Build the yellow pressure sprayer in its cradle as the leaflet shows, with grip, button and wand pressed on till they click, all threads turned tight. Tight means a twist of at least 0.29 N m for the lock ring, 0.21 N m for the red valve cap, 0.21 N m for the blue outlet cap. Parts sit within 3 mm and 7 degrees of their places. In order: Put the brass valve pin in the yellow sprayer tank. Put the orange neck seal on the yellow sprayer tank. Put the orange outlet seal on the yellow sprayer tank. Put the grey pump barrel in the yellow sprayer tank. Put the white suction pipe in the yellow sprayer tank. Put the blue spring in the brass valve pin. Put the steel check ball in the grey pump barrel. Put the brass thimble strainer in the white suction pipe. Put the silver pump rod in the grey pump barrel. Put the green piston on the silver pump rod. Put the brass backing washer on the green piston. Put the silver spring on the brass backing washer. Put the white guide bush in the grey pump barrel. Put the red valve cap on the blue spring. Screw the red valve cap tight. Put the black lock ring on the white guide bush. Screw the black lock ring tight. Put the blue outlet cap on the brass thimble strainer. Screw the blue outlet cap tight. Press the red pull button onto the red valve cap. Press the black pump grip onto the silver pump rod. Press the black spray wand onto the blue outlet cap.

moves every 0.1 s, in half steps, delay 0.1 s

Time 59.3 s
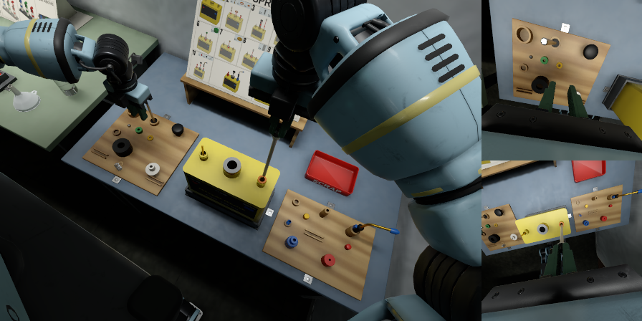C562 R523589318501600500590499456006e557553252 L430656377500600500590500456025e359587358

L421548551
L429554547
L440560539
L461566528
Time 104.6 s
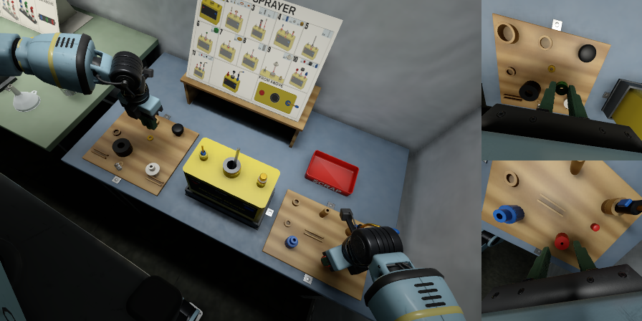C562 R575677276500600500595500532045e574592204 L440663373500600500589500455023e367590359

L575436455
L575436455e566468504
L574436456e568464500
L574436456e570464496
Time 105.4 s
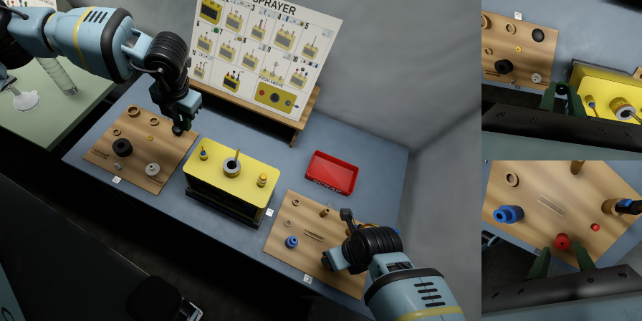C562 R575677276500600500595500532045e574592204 L472635354500600500590500455023e395576359

L575436455
L574436456
L574436456
L574438456
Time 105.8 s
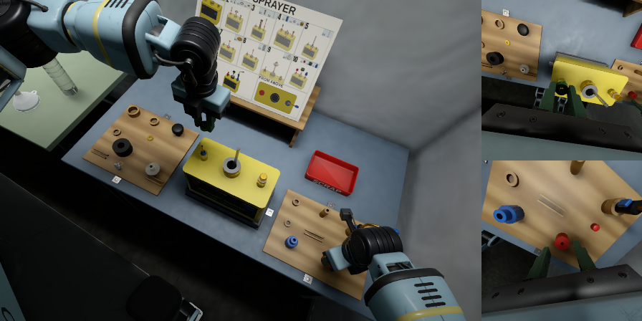C562 R575677276500600500595500532045e574592204 L488621344500600500590500456023e412570353

L567444460
L558456466
L541486476
L527514486e529498481
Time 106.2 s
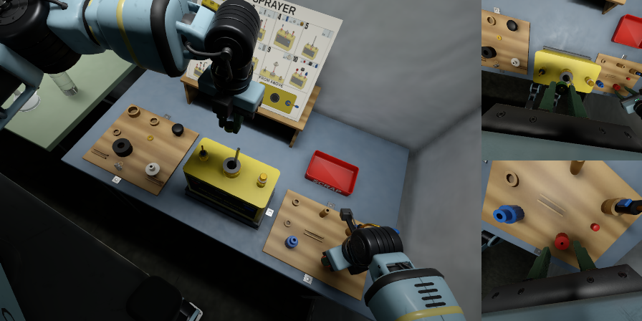C562 R575677276500600500595500532045e574592204 L503609335500600500590500456023e427564344

L513530493e512506495
L504530499
L500520500500498500500
hold
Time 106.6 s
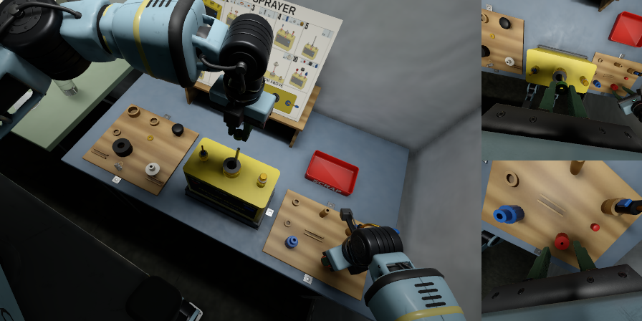C562 R575677276500600501595500532045e574592204 L506613333500600500590500456023e430565342

L500502500
hold
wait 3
L499502499
L499506496
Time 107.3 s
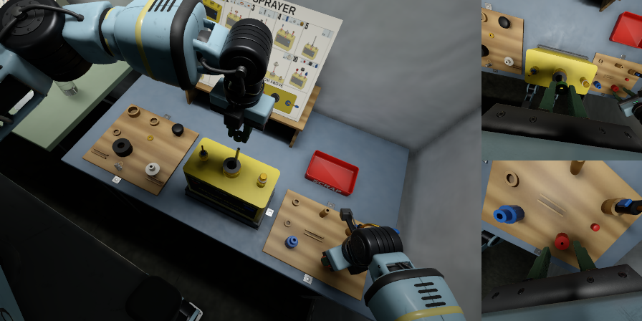C562 R575677276500600500595500532045e574592204 L506615333500600500590500456023e430566342

L500510494
L502510496
L502510496
L500508494
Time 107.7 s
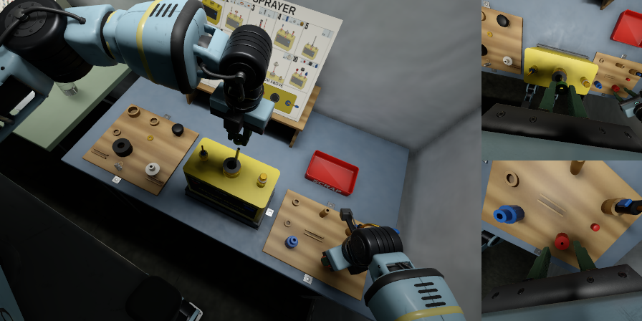C562 R575677276500600500595500532045e574592204 L507616332500600500590500456023e430567342

L502508493
L502510493
L500510494
L500510494
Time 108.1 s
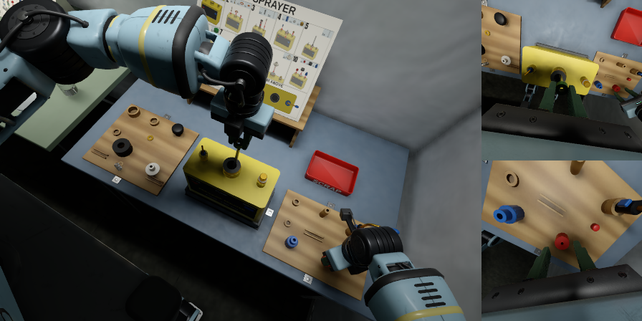C562 R575677276500600500595500532045e574592204 L507619331500600500590500456023e431567342

L500510494
L500510494
L500510497
L500510500
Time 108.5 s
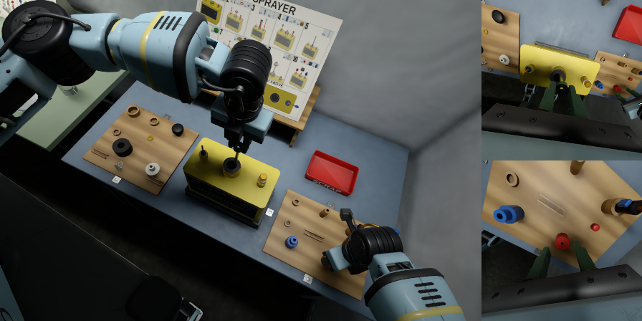C562 R575677276500600500595500532045e574592204 L507621330500600500590500456023e431568342

L500510500
L500510500
L500510500
hold
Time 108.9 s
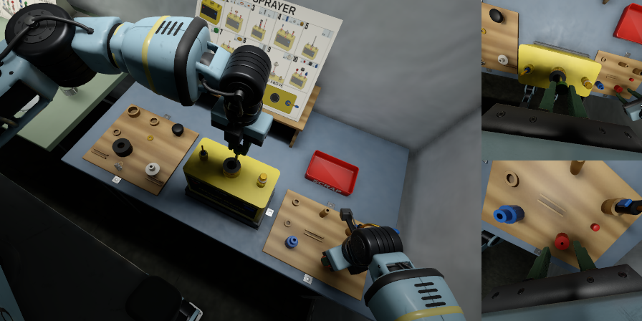C562 R575677276500600500595500532045e574592204 L507623330500600500590500456023e431570343

hold
hold
L492506497
L485514492
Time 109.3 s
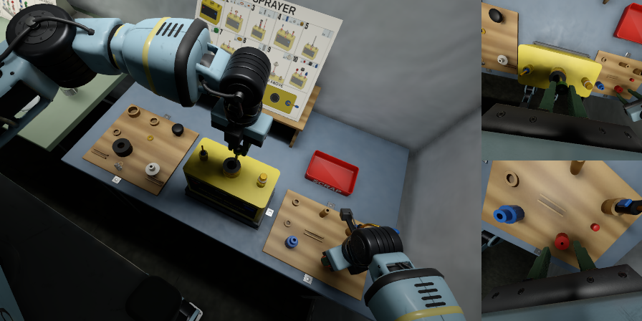C562 R575677276500600500595500532045e574592204 L507623330500600500590500456023e431570343

L485524492
L486532494
L492542497
L497544500
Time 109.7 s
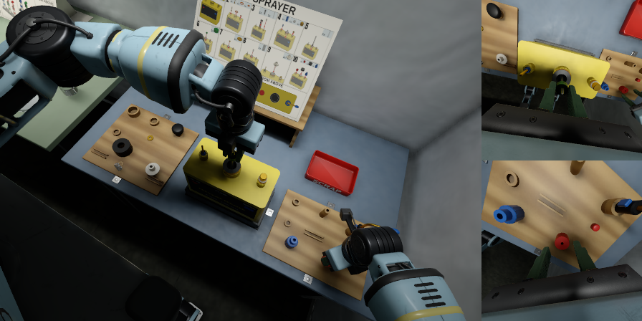C562 R575677276500600501595500532045e574592204 L503629328500600500590500456023e429572345

L500536500
L500524500
L500512500
hold
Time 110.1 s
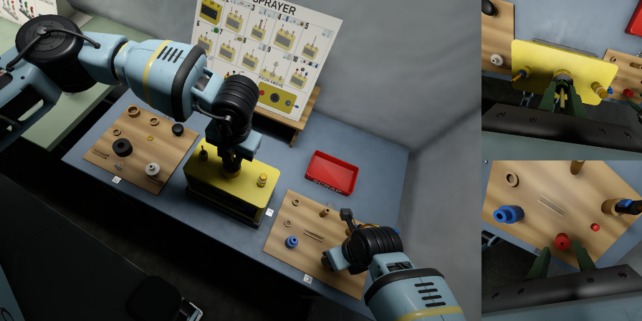C562 R575677276500600500595500532045e574592204 L503636328500600500590500456023e429576346

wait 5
L501502499
L501506499
L501508499
L500508500
